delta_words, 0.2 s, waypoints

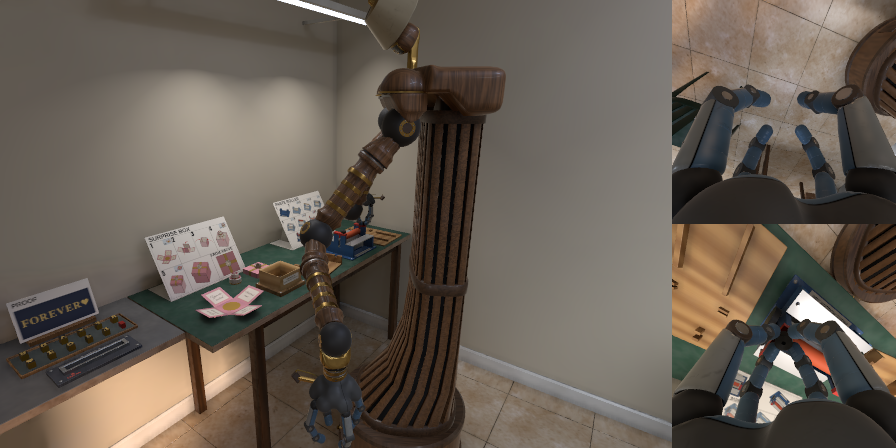R 164 670 2190, 1 100 1, -72 1 -69, 24, tips 0 -21 180, 21 0 179, -1 22 180, -23 0 180. L -1 829 813, 0 100 0, -44 0 90, 59, tips 0 40 179, 39 0 179, 0 -39 179, -39 0 179. Base. Camera 826, 0 30 95, 100 0 0

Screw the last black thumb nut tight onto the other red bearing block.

R left 1 cw 23 tipleft 1 close 15t500503496i495500496m500492494r508500494 L right 0 tipaway 0 open 1t500500500i501500500m500500500r500500500 B500500500
